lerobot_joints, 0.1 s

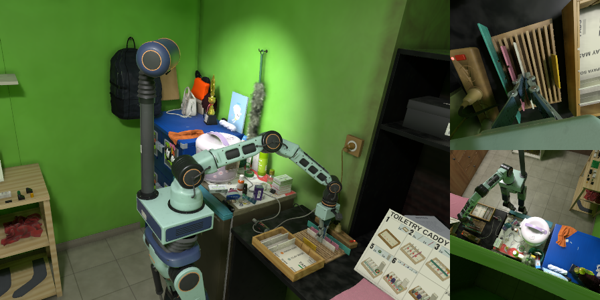R joints 9 70 -27 62 31 55 52, 622 -243 -21, -1 -1 -100, -100 0 1, 3. Torso joints 442. Base. Camera -542 -1033 920, 54 75 -38, 83 -55 8
{"j1.pos": 8.7, "j2.pos": 69.6, "j3.pos": -27.2, "j4.pos": 61.5, "j5.pos": 30.7, "j6.pos": 55.4, "j7.pos": 52.5, "grip.pos": 2, "t1.pos": 442.1, "forward.pos": 0.0, "left.pos": 0.0, "turn_left.pos": 0.0}

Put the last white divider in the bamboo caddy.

{"j1.pos": 8.7, "j2.pos": 69.6, "j3.pos": -27.2, "j4.pos": 61.6, "j5.pos": 30.7, "j6.pos": 55.5, "j7.pos": 52.4, "grip.pos": 0, "t1.pos": 442.1, "forward.pos": 0.0, "left.pos": 0.1, "turn_left.pos": 0.0}
